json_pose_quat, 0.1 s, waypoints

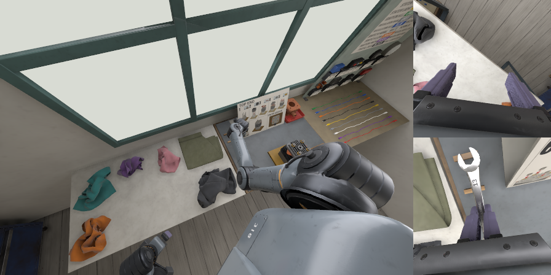R 314 -508 93, 0 0 -100, -50 -87 0, 12. L 251 200 288, 0 0 -100, 0 100 0, 94. Base. Head -50 64. Camera 200 -47 1010, 28 -34 -90, -77 -64 0
{"right": {"position": [0.314, -0.508, 0.093], "rotation": [0.001, 0.966, -0.259, -0.002], "gripper": 0.012}, "left": {"position": [0.251, 0.200, 0.288], "rotation": [0.001, 0.000, 1.000, 0.000], "gripper": 0.094}, "base": [0.000, 0.000, 0.000], "head": [-0.873, 1.118]}

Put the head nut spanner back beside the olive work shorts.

{"right": {"position": [0.344, -0.516, 0.067], "rotation": [0.002, 0.966, -0.259, 0.001], "gripper": 0.000}, "left": {"rotation": [0.000, 0.000, 1.000, 0.000]}, "head": [-0.867, 1.118]}
